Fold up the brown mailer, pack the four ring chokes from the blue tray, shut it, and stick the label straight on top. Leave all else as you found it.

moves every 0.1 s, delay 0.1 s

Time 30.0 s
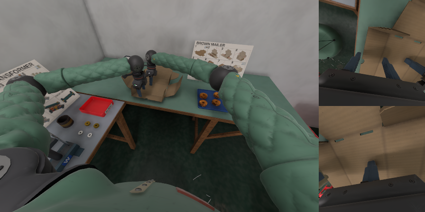C548 R484637432493597477525524594000e575569354 L471625394502600508525491596073e353576345

hold
L501503500
L502522504
L503537508
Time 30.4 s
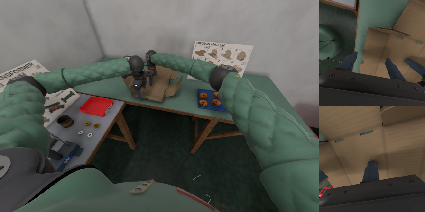C548 R484637432494597477525524594000e575569354 L471626395502600508525491596082e353576345

L505518513
L505487516499500500500
L506470519497500501500
L506471521496500501489
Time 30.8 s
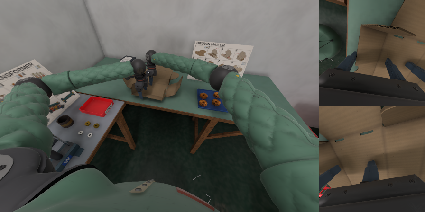C548 R485637433494597477525524594000e576569354 L473630400502600506526493596082e356579347

L505480515496500501500
L502489506496499501500
L500494501498500501500
L500496500500500501460
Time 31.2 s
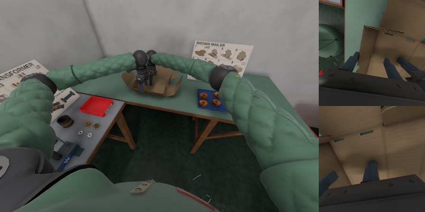C548 R484637432494597477525524594000e575569354 L474624405500600500525500597072e361577351

L501497500500500500460
L501498500500500500460
L501499500501500500468
hold
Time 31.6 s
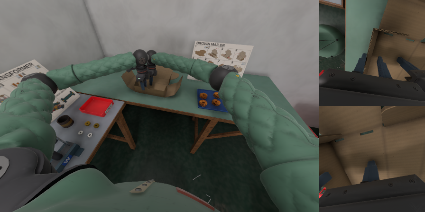C548 R484637433494597477525524594000e575569354 L474623405500600500526500597022e361577351

hold
hold
hold
hold
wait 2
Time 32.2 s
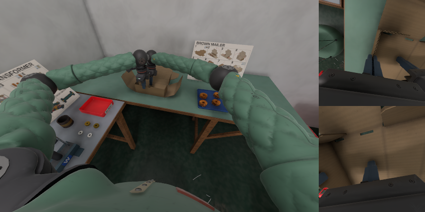C548 R484637432494597477525524594000e575569353 L474623406500600501526499596003e361577351

R506494501503500499500 L500500498
R514485506506499498500 L500502498
R528477517508499498500
R537474526509499498500
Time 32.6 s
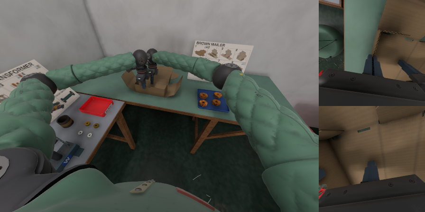C548 R488634434496598482525519595000e578567353 L474623405500600501527499596003e361577351

R543481534509500498500
R543491536508500498500
R543495537507500498500
R544495534506500498500
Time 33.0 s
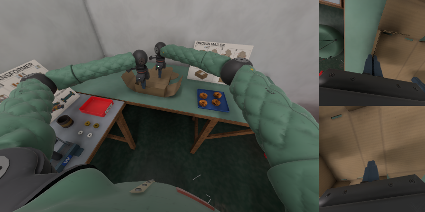C548 R503628447498600493525508597000e585561353 L474623406500600502527498596003e360577351

R546496521505500499500
R545497505
R534498490502500500500
R521497482
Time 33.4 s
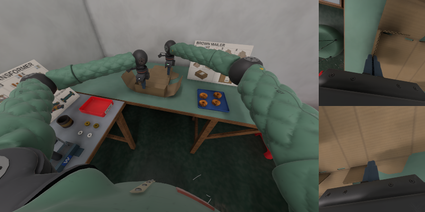C548 R523627456500600499525501597000e593559351 L474623405500600501527499596003e360577351

R508494482
R500490486
R496486486
R495484483 L500502499
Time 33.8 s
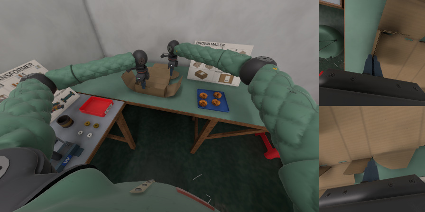C548 R526625450500600501525500597000e603558349 L474623405500600501527499596003e360577351

R495484480 L501502499499498500500
R495485476
R493487472
R492491470
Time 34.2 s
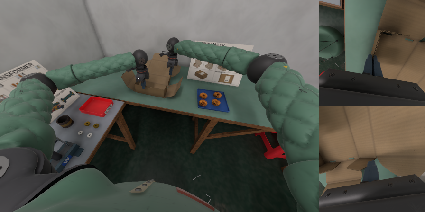C548 R524619442500600501525499597000e608554347 L474623405500600500528500596003e360577351

R492496469
R492501468
R493506470
R494510472499500500516
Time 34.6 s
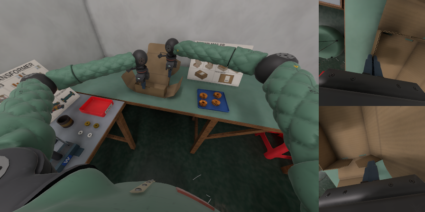C548 R521617432500600501525499597000e614553345 L474623405500600500528500596003e360577351

R493508474
R493505476499500500540
R493502478499500500540
R494501479499501500540
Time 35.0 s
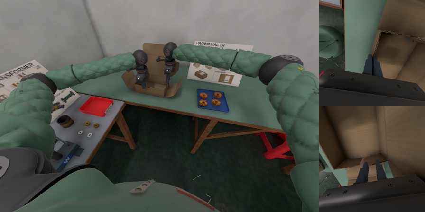C548 R518619420500600501525499597031e618554343 L474623406500600500528500596003e360577351

R495501479499500500523
R496502481
R497503487
R499504493
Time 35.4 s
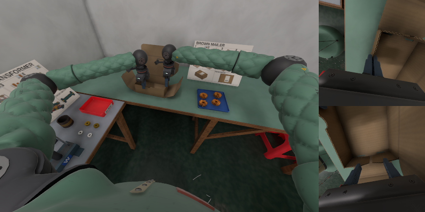C548 R516619413500600501525499597062e620554342 L474623406500600500528500596003e360577351

hold
R500504497
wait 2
L501502500500498500528
hold
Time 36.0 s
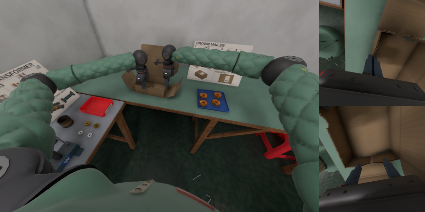C548 R516620413500600500525500597062e621554342 L474624406500600500528500596003e360577351

hold
hold
L499491498e503496503
L497480499500501500500e501491503
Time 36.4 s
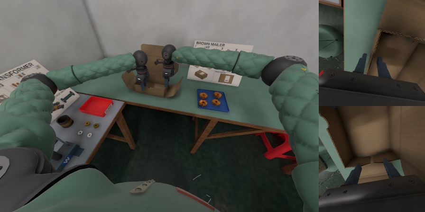C548 R516620413500600500525500597063e621554342 L474624406500600500526500597031e360577351

L494471502500500500524
L490467506500496500500
L485470510500490500500
L483477512500484500500
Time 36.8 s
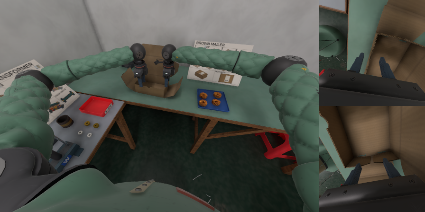C548 R516619412500600500525500597063e621554342 L471614407500600500524500597054e359572351

L482483514499481500500
L482484515499480500500
L482484515500480500500
L482485514500480500500
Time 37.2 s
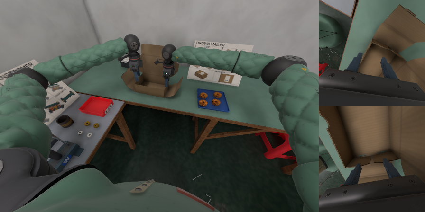C548 R516619412500600500525500597063e621554342 L463606413501600499499501600055e356569349

L481487514500480500500
L481488515500480500500e498495499
L481490515500480500500
L481492515500480500500
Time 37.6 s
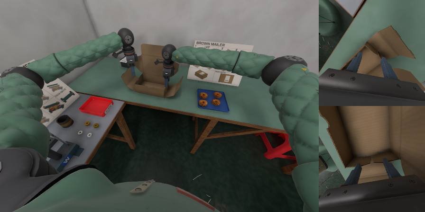C548 R516619412500600500525500597063e621554342 L455601420501600499470501595055e354567347

L479495515499480500500
L479497515499480500500
L479499515500480500500
L479501515500480500500
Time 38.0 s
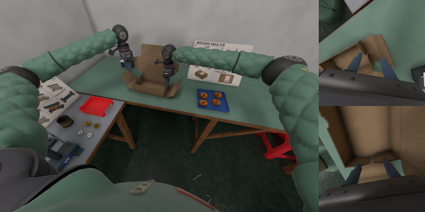C548 R516619412500600500525500597063e621554342 L447599427502600498444503583055e352566346

L479501515500480500500
L478501516500480500500
L478501516500480500500e501500501
L478502515500480500500
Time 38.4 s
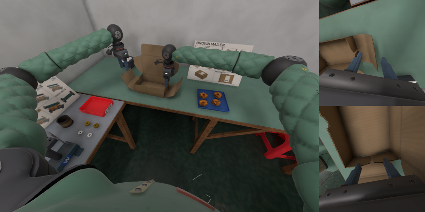C548 R516619412500600500525500597063e621554342 L438600433503600498424503565055e350566344

L479503514500480500500
L483506512500480500500
L488517510500484499500
L493534507499491498500
